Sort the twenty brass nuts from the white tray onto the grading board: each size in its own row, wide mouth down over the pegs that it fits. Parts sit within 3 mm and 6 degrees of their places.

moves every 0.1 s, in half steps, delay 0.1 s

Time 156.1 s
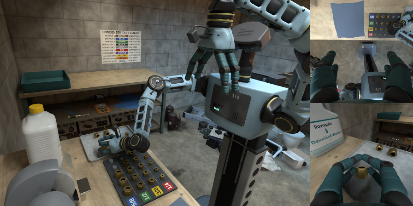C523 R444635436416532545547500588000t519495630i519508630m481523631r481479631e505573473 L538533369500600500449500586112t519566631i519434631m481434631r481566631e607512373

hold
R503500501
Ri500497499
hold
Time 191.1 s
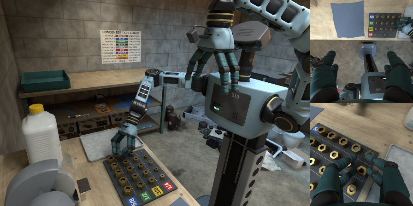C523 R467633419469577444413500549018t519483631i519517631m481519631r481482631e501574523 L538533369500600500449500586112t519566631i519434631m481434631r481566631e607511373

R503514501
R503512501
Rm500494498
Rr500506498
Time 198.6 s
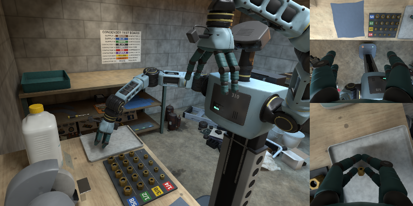C523 R438637439461592493483500598000t519494631i519507630m481515631r481483631e498569506 L538533369500600500449500586112t519566631i519434631m481434631r481566631e608511373

R495498483499544538500
R506498492502532547500
R516500497504520553500
R518500498505518555500
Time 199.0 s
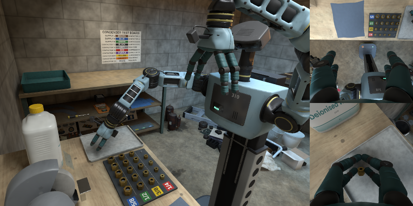C523 R436636437442581506509499600000t519494631i519507630m481515631r481483631e498567500 L538534369500600500449500586112t519566631i519434631m481434631r481566631e608511373

R520502498507516556500
R520504496509516554500
R517504495509514548500
R513502496508512539500
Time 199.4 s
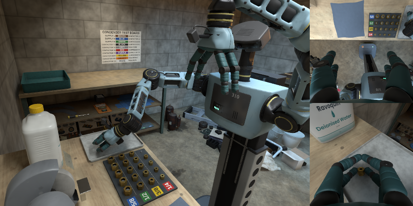C523 R439636436420558516519499598000t519494631i519507630m481515631r481483631e499570493 L538533369500600500448500586112t519566631i519434631m481434631r481566631e607511373

R510502499505508528500i500497499
R506500500504506518500
hold
hold
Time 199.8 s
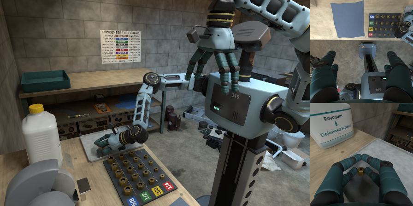C523 R440636436412544521523500597000t519494631i519507631m481515631r481483631e499573489 L538533369500600500449500586112t519566631i519434631m481434631r481566631e608511373

R504500501501500502500
hold
R503498501
hold
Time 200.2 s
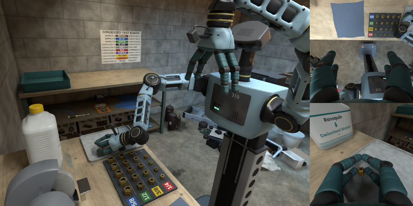C523 R440637436412542522524500597000t519494631i519507631m481515631r481483631e499573488 L538533369500600500448500586112t519566631i519434631m481434631r481566631e608511373

Rt500501500i500497499m500495499r500504499
Rt500495500i500503500m500499499r500501499
R501500502t500487500i500511500m500505499r500497500
R499500503t500484500i500515500m500507499r500495500
R499492503499498498500m500508500r500495500
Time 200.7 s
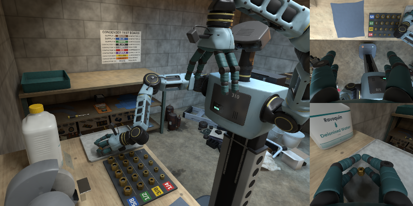C523 R440637436412542522524500597009t519487631i519512631m481517631r481482631e499573489 L538533369500600500448500586112t519566631i519434631m481434631r481566631e608511373

R503476501498494494500m500505500
R504464501498486488500
R501468502498476480500
R499478503497466471500
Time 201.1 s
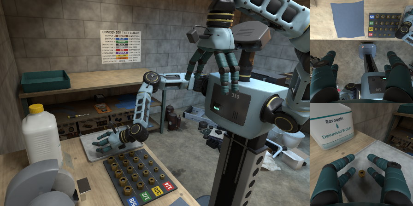C523 R440633436413546517519500598029t519477631i519522631m481523631r481477631e499569494 L538533369500600500449500586112t519566631i519434631m481434631r481566631e608511373

R497490503497458465500
R497494503499454463500
R496498501500454460500
R497502499503456463500e506478544
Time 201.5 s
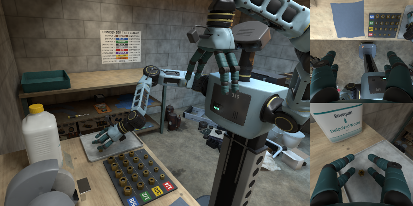C523 R439632436423563496494499600029t519477631i519522631m481523631r481477631e499564507 L538533369500600500448500586112t519566631i519434631m481434631r481566631e608511373

R499506496503462470500
R499510496503472478500
R499508498500484487500
hold
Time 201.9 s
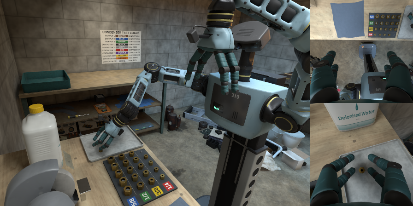C523 R439633435437576483474500596029t519477631i519522631m481523631r481477631e499562511 L538533369500600500448500586112t519566631i519434631m481434631r481566631e607511373

hold
hold
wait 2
R503500503502500499500
hold
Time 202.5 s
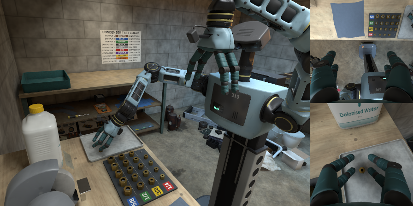C523 R439634435438577482472501596029t519477631i519522631m481523631r481477631e499562511 L538533369500600500449500586112t519566631i519434631m481434631r481566631e607511373

hold
hold
R500514500500470500500t500503500i500497500m500497500r500503500
R500530500500444500500t500504500i500496500m500491500r500504500
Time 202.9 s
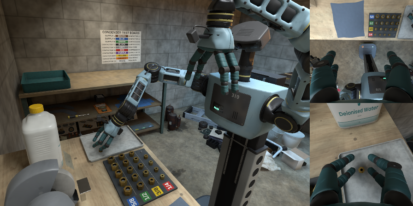C523 R439634435439577482471500596029t519477631i519522631m481523631r481477631e499562512 L538533369500600500449500586112t519566631i519434631m481434631r481566631e607511373

R499528503498446501500t500504500r500504500
R501514502t500504500i500496500m500496500r500504500
Rt500504500i500496500m500496500r500504500
R502500499500498500500t500504500i500496500r500504500
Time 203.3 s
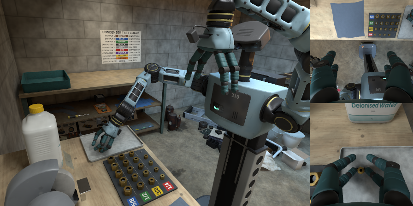C523 R439638435446577466447500585020t519482631i519518631m481516631r481482631e500564516 L538533370500600500449500586112t519566631i519434631m481434631r481566631e607511373

Rt500504500i500496500r500504500
R502494499t500505498i500492497m500492497r500509497
R503470501t500511495i500482492m500481491r500519492
R511448501500498500500t500514493i500478488m500475487r500525487
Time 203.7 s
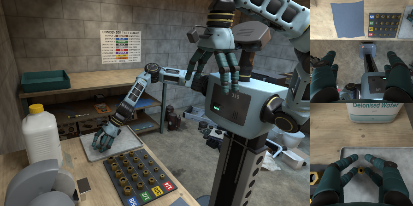C523 R439638435446577466447500585009t519487630i519512630m481514631r481484631e500564516 L538533369500600500448500586112t519566631i519434631m481434631r481566631e607511373

R544442499500490500500t500509495i500485492m500478489r500522489
R585454496500478500500t500503499i500495498m500483493r500517493
R618472496500470500500t500496502i500505502m500493497r500507497e518486551
R633486496500466500500t500492503i500510504m500498499r500502499e520490550
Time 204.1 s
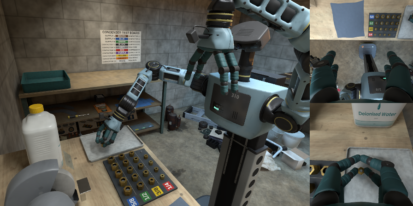C523 R447629434448577462441500581000t519492627i519504626m481513630r481485630e503561524 L538533369500600500449500586112t519566631i519434631m481434631r481566631e607511373

R639496494500464500500e518498543
R641502493499464498500t500497500i500504501m500494498r500506498e517520547
R641502493499464498500t500506497i500492496m500486494r500514494
R635506495499466498500t500514494i500480490m500476488r500524488
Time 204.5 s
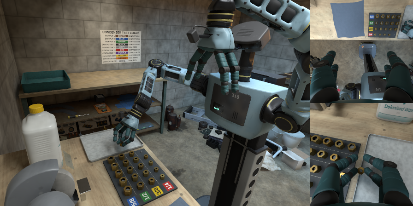C523 R468628433456576453427500569011t519485630i519512629m481514630r481484630e505561530 L538533370500600500449500586112t519566631i519434631m481434631r481566631e607511373

R606518496500472500500t500519491i500474484m500469481r500532481
R573534498501482497500t500513493i500480488r500531482
R539530498501490497500t500506497i500490494m500477488r500524488
R518518498t500499500i500499500m500486494r500514494
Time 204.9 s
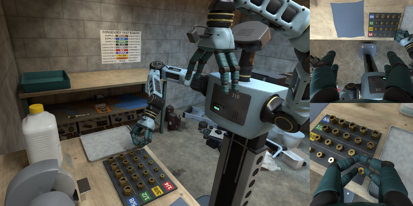C523 R488632432465577446416500555000t519493627i519503625m481512630r481486630e507565534 L538533370500600500448500586112t519566631i519434631m481434631r481566631e607511373

R506504500500498500500t500493503i500509504m500495499r500505499
Rt500492503i500512504m500498499r500502499
Rm500498499r500502499
Rt500503499i500497498m500488495r500512495
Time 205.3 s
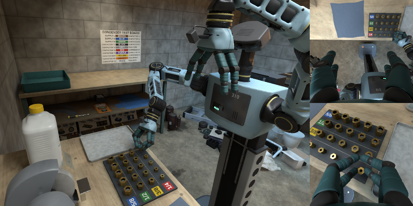C523 R489633432466577446416500554008t519486629i519511628m481514631r481484630e507566534 L538533369500600500449500586112t519566631i519434631m481434631r481566631e607511373

Rt500513494i500482491m500477488r500523489
Rt500521489i500470482m500467479r500534480
Rm500467479r500534480
Rt500509496i500486492m500472484r500529485
